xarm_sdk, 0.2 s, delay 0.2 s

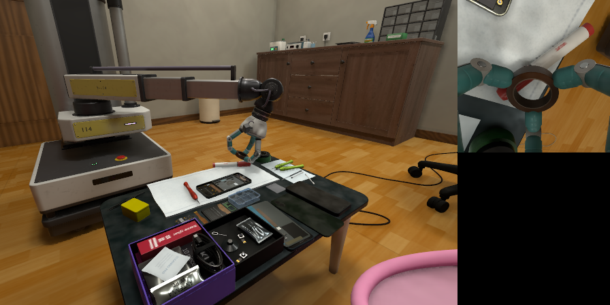R 596 376 311, -20 -35 -92, -98 4 20, 41, tips 0 -29 133, 25 13 131, -25 14 132. Camera 1163 -73 599, -77 54 -35, 58 82 0
arm.set_servo_cartesian([596.1, 376.2, 310.6, 167.6, -20.3, -88.3])
arm.set_gripper_position(247)
arm.move_thumb(0.0, -29.4, 132.7)
arm.move_index(24.6, 13.3, 131.4)
arm.move_middle(-24.9, 14.0, 131.5)

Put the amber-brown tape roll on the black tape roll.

arm.set_servo_cartesian([596.1, 376.2, 324.5, 167.6, -20.3, -88.3])
arm.set_gripper_position(160)
arm.move_thumb(0.0, -16.4, 125.7)
arm.move_index(7.5, 3.4, 121.4)
arm.move_middle(-6.9, 3.9, 120.5)
